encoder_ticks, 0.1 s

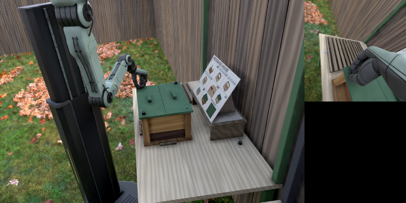R joints -113 1 107 -14 -74 23, -90 477 213, -1 0 -100, 0 100 0, 16, tips 19 37 149, 31 70 149, 10 74 149, -13 52 68. Torso joints 825. Base. Camera 944 -545 897, -59 64 -49, 77 63 -9
764,2064,3262,1891,1211,2304,16,19,37,149,31,70,149,10,74,149,-13,52,68,825,0,0,2048

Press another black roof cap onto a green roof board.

764,2065,3263,1891,1209,2304,28,19,30,149,31,80,149,10,83,149,-13,50,73,825,0,0,2048
